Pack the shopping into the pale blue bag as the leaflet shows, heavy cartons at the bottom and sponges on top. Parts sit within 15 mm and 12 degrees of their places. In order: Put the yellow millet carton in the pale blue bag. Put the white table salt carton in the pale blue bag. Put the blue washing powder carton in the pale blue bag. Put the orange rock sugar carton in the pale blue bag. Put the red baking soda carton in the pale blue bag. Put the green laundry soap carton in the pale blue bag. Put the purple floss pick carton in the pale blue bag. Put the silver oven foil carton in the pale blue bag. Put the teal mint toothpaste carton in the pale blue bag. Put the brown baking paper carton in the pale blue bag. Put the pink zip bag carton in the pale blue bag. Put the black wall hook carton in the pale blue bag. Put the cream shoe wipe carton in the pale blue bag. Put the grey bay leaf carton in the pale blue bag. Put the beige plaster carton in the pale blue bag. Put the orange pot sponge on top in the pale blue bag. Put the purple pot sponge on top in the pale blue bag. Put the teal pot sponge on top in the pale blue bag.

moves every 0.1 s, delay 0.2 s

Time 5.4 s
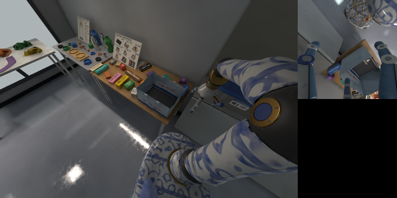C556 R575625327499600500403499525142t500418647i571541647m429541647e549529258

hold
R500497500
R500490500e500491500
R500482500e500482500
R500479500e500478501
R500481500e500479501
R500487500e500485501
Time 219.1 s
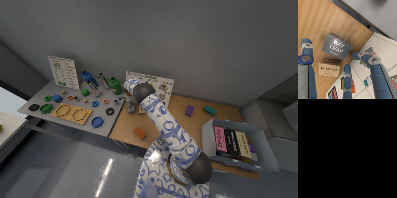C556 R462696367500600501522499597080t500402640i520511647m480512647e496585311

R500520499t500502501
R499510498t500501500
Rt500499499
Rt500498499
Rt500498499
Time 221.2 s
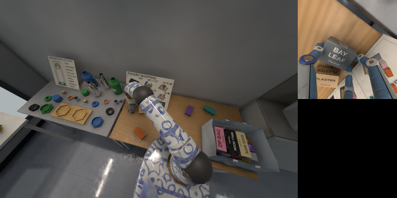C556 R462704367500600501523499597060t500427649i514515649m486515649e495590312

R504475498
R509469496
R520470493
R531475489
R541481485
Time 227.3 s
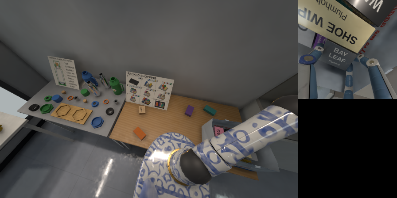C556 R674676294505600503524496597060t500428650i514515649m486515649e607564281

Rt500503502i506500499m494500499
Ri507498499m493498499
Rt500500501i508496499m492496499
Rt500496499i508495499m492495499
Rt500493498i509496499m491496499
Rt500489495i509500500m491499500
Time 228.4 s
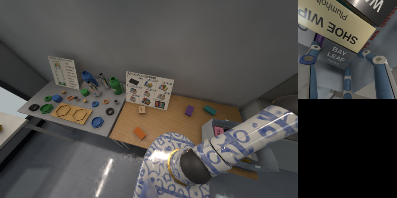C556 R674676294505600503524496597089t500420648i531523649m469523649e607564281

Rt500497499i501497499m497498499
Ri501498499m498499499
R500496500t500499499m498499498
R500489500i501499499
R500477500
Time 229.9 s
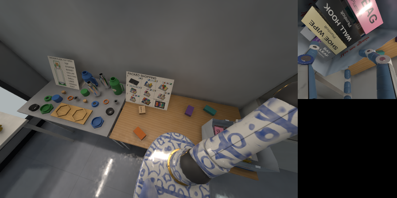C556 R645656305506600503468499595096t500416646i535521647m463522646e585544277

R450498518499473501500
R450499518499473501500
R448500518498472501500
R448501518498472501500
R449501517499473501500
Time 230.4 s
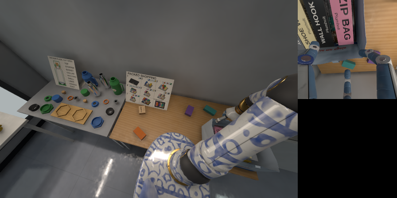C556 R620656313504600502429501571096t500416646i535521647m463522646e572537274

R449502517499473501500
R449503516499473501500
R450506516499473501500
R449510516498473501500
R450512515499473501500
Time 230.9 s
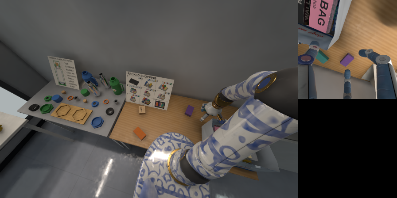C556 R589658323503600502402503522096t500416646i535521647m463522646e563534274

R450513515499473501500e489503514
R450514514499474501500
R450514515499474501500
R450515514500473501500
R450514514500473501500
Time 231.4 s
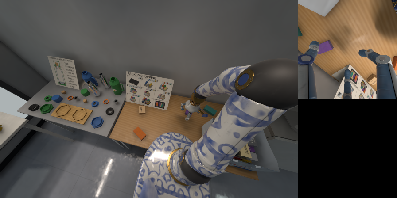C556 R565665329502600500403502477096t500416646i535521647m463522646e558536282

R450514513499474501500
R449514513499474501500
R449514513500474501500
R449514512500473501500
R449515512500473501500
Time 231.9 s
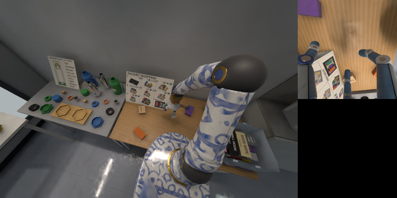C556 R537672336502600500425501434096t500416646i535521647m463522646e551542294

R450514512500474501500
R450514511500474501500
R449514511500474501500e477519520
R450514511500474501500e476520519
R449514511500473501500
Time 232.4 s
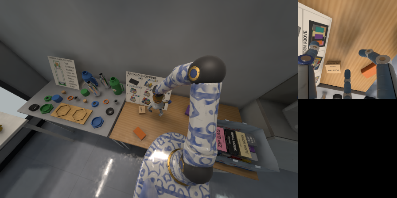C556 R507681343501600499471499404096t500416646i535521647m463522646e540551306

R453515510501475501500
R459518508501479501500
R470517505501485501500
R482515504501491501500
R492510502500495501500
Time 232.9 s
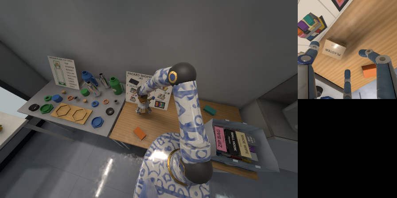C556 R487689346501600499507499400096t500416646i535521647m463522646e529564315

hold
R500501500
hold
Rt500499500i499499500m501499500
Rt500488495i490494501m510494502
Rm510494501
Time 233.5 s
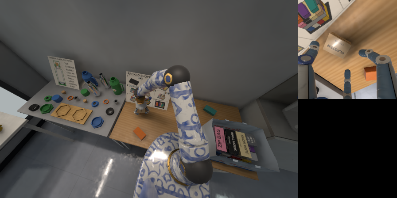C556 R485692347500600499511499401096t500416646i535521647m463522646e527567317

Rt500491495i489494500m510494500
Rt500499499i490494499m511493499
Ri493496499
Rt500500499
hold
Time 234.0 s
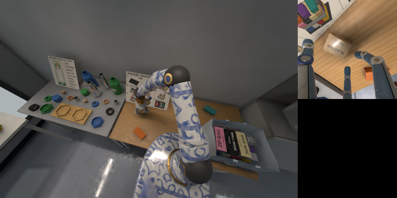C556 R485692347500600499511499401083t500405641i523513647m476514647e527567317

Rt500498499
Rm501500500
hold
hold
R500502499t500499499
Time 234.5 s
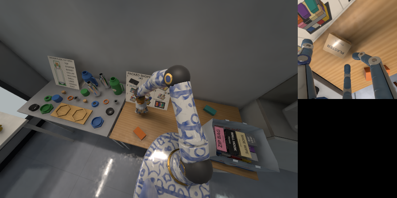C556 R485692347500600499511499401079t500404640i520512647m480512647e527567317

R500506499
R500510500
R500514500
R500522500
R500526500
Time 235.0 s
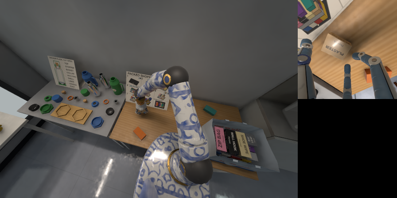C556 R485697347500600499511499401079t500403639i520512647m480512647e526569318

R500519502
R500509503
R500503502
hold
hold
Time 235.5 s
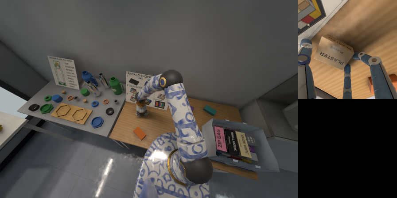C556 R485704348500600499511499401079t500403639i520512647m480512647e524576321

Rt500509505i496497501m504497501
Rt500515508
Rt500517508i495497500m505497500
Rt500518507i493496498m507496498
Rt500518506i492496498m508496498
Rt500519506
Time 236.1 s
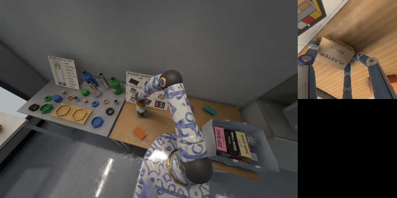C556 R485704348500600499511499401063t500418647i516511648m485510648e524575321

R500500500t500519505i495494498m505494498
Rt500520505
Rt500520504i497493497m504493497
Rt500521504i497492498m503492498
hold
hold
